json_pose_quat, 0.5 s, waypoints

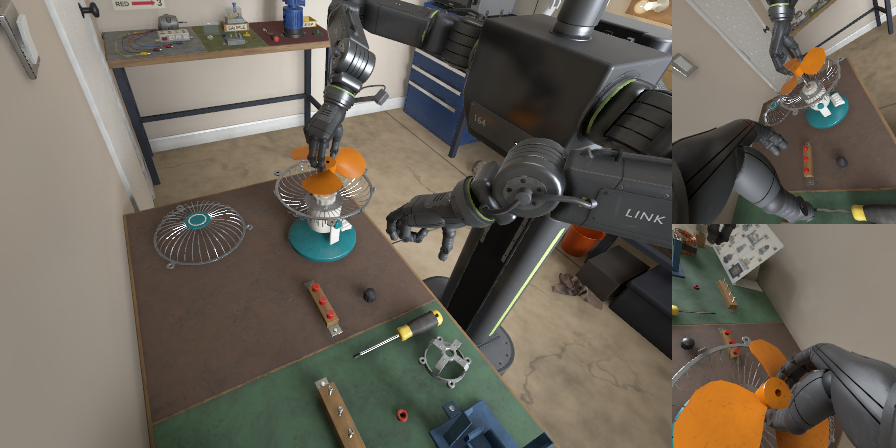R 449 -147 229, 0 1 -100, 88 48 0, 29, tips 12 17 104, 20 60 105, 5 59 105, -8 35 48, -18 35 43. L 430 151 258, 0 0 -100, -50 87 0, 66, tips 13 0 105, 20 -78 106, 5 -78 105, -8 -34 56, -18 -33 50. Base. Camera 740 428 651, -36 -64 -68, -89 44 6
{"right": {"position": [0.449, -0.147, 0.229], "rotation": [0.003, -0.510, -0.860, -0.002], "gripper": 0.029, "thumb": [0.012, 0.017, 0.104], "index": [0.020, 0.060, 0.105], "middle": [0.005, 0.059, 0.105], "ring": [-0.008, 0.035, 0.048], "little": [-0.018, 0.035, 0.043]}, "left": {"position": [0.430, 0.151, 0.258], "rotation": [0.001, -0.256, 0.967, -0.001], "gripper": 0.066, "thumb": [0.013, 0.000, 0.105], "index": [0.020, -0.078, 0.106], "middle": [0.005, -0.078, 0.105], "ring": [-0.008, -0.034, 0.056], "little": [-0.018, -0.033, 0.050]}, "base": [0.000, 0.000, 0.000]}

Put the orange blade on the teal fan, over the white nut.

{"right": {"position": [0.450, -0.150, 0.196], "rotation": [0.020, -0.530, -0.846, -0.053], "gripper": 0.015, "thumb": [0.014, 0.029, 0.102], "index": [0.020, 0.054, 0.104], "middle": [0.005, 0.054, 0.104], "ring": [-0.008, 0.035, 0.047], "little": [-0.018, 0.034, 0.044]}, "left": {"position": [0.430, 0.150, 0.258], "thumb": [0.013, -0.001, 0.105]}}
